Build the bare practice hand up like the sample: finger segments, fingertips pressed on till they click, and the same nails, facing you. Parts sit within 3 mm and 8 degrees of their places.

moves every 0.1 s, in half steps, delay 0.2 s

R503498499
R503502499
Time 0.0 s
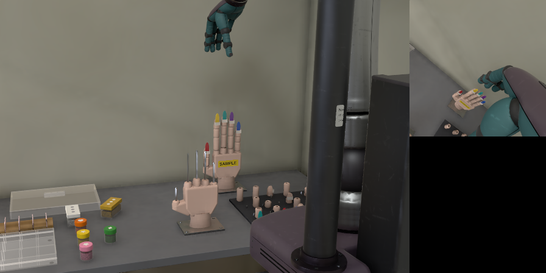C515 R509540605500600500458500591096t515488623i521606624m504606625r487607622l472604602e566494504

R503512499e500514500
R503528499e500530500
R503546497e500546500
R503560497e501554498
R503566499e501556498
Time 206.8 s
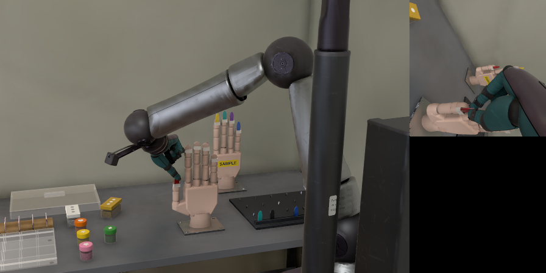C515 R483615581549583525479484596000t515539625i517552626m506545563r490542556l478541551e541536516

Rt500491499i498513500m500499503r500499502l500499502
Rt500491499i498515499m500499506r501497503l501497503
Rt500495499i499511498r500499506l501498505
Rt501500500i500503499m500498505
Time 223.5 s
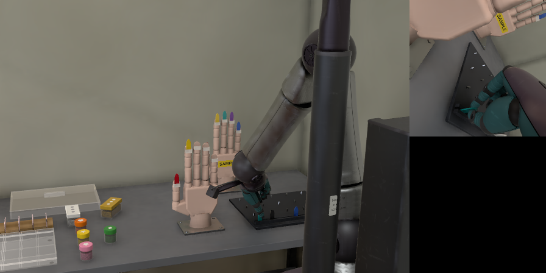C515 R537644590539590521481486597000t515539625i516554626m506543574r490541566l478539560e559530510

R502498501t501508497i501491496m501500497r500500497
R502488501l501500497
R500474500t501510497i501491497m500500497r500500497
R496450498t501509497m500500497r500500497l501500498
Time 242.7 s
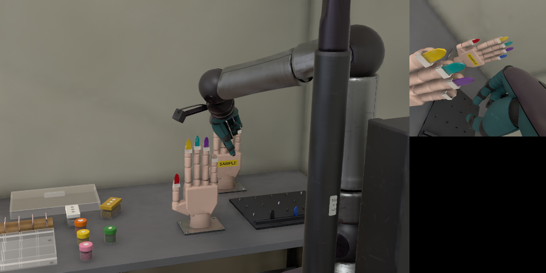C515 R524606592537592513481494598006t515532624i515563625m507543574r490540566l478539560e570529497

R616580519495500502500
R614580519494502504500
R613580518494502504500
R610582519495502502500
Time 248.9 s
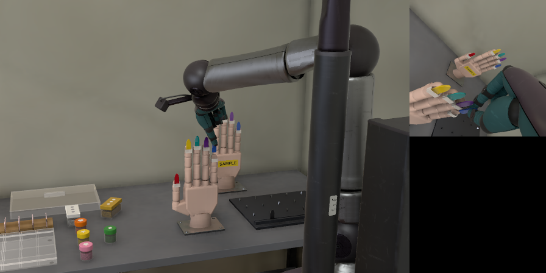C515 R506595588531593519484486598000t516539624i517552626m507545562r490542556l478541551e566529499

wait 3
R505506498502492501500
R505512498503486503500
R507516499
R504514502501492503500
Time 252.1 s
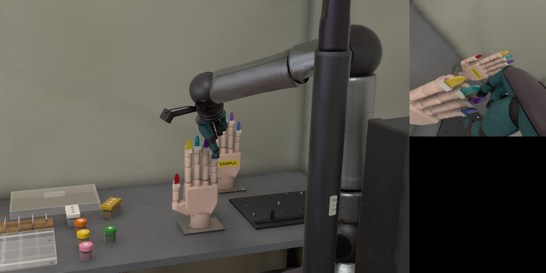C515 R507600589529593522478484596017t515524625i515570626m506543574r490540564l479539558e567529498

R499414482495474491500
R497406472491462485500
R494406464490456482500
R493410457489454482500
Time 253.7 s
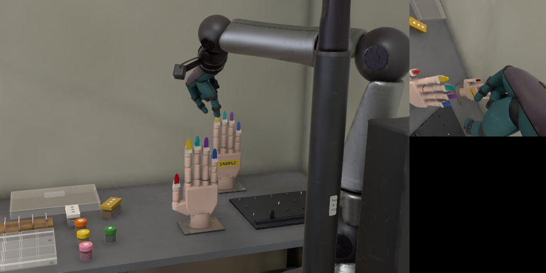C515 R504573576534591526439500579017t515524625i515570626m506543574r490540566l478539559e579529493

hold
hold
hold
hold
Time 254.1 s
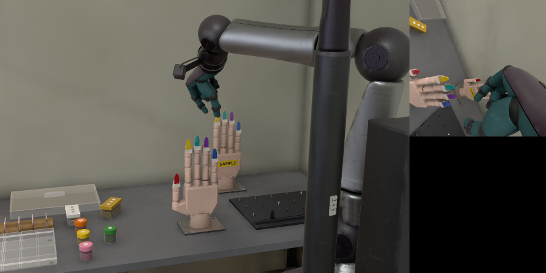C515 R504573576534591526439500579017t515524625i515570626m506543574r490540566l478539559e579529493

done
